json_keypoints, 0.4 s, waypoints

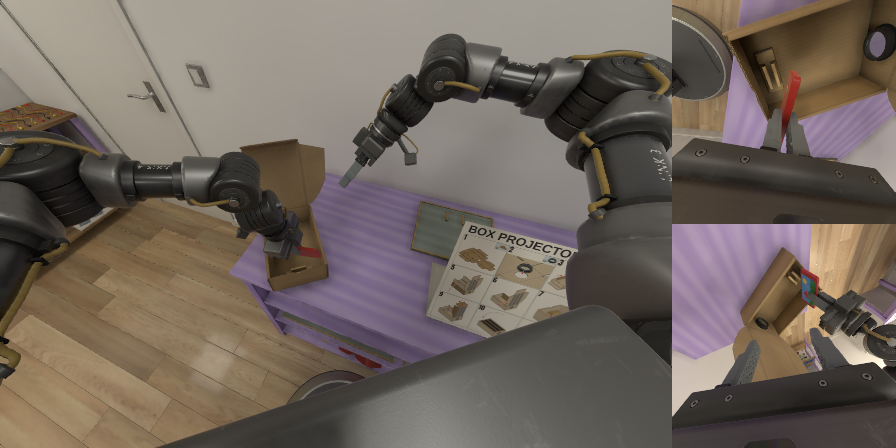R 561 -169 318, 5 57 -82, -81 51 30, 70. L 491 -4 153, 15 -25 -96, 87 -43 24, 8. Base. Head -15 50. Camera 125 -20 677, 62 -17 -77, -26 -97 0
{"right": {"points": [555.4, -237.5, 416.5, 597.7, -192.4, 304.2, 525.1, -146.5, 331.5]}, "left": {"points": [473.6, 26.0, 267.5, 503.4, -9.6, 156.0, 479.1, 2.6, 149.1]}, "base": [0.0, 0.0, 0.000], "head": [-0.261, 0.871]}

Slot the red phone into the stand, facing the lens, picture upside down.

{"right": {"points": [625.3, -233.1, 435.4, 685.5, -180.7, 335.1, 597.6, -161.0, 333.0]}, "left": {"points": [493.4, 4.8, 238.9, 505.6, 2.6, 119.2, 485.7, 3.0, 118.8]}, "base": [0.2, 0.0, 0.000]}
